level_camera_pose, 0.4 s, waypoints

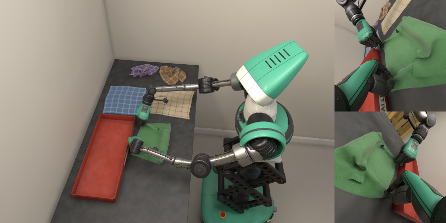R -153 1352 1140, -26 97 3, -21 -3 -98, 0, tips 13 38 125, 17 51 126, 6 46 62, -10 43 56, -22 42 51. L -184 1366 955, -25 97 3, -4 2 -100, 0, tips 16 -40 121, 17 -57 123, 7 -44 64, -10 -41 57, -22 -41 52. Base. Camera 2229, 0 74 68, 100 0 0
R462838535474597503479497402000t500500500i500500500m500500500r500500500l500500500 L454842489475597503496502400000t500500500i500500500m500500500r500500500l500500500 B500500500

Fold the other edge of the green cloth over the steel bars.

Rt503520493i503483493 Lt502486495i503515495m500499499r500498499
